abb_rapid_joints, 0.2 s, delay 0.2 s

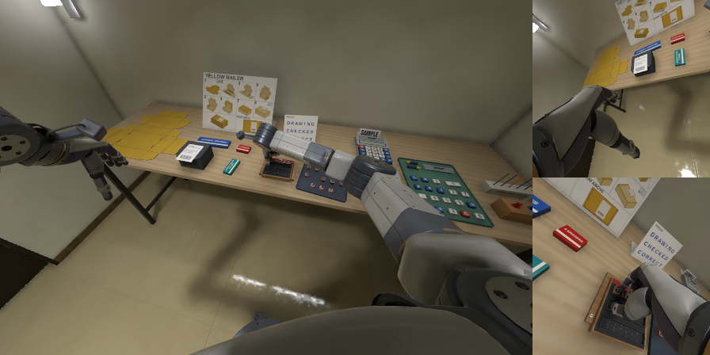R joints 66 26 -71 72 -150 82 -103, 707 -195 52, 3 -1 -100, 85 -53 3, 12, tips 15 27 124, 15 66 125, 6 43 74, -10 41 66, -22 39 60. L joints 65 57 -42 121 61 -97 49, 515 260 258, 0 0 -100, -100 0 0, 96, tips 15 12 123, 21 -106 124, 4 -106 125, -13 -107 122, -28 -104 102. Torso joints 642. Base. Camera 123 -20 574, 67 -18 -72, -26 -96 0
T_ROB_R: MoveAbsJ [66.4,25.6,-70.6,72.2,-149.9,81.5,-102.6], vmax, fine, tool0;
T_ROB_R: g_MoveTo 12.4;
T_ROB_R: Set_thumb [15.1,27.0,124.4];
T_ROB_R: Set_index [15.1,65.5,124.9];
T_ROB_R: Set_middle [6.4,43.2,73.7];
T_ROB_R: Set_ring [-10.1,40.5,65.8];
T_ROB_R: Set_little [-21.6,38.9,59.7];
T_ROB_L: MoveAbsJ [64.9,57.1,-41.8,121.5,60.7,-97.2,48.8], vmax, fine, tool0;
T_ROB_L: g_MoveTo 96.0;
T_ROB_L: Set_thumb [15.0,12.0,123.1];
T_ROB_L: Set_index [21.1,-105.6,124.2];
T_ROB_L: Set_middle [4.0,-106.2,125.3];
T_ROB_L: Set_ring [-12.6,-106.9,121.5];
T_ROB_L: Set_little [-28.2,-104.4,102.2];
Set_torso [641.9];
Set_base [0.0,0.0,0.0];

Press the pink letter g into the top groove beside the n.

T_ROB_R: MoveAbsJ [66.9,25.4,-70.6,71.6,-148.2,82.2,-103.7], vmax, fine, tool0;
T_ROB_R: g_MoveTo 20.7;
T_ROB_R: Set_thumb [15.1,23.0,124.4];
T_ROB_R: Set_index [15.1,74.7,125.8];
T_ROB_R: Set_middle [6.4,43.4,74.1];
T_ROB_R: Set_ring [-10.1,40.2,65.3];
T_ROB_R: Set_little [-21.5,38.9,59.6];
T_ROB_L: MoveAbsJ [65.2,56.8,-42.0,121.0,60.6,-97.4,48.6], vmax, fine, tool0;
Set_torso [641.0];
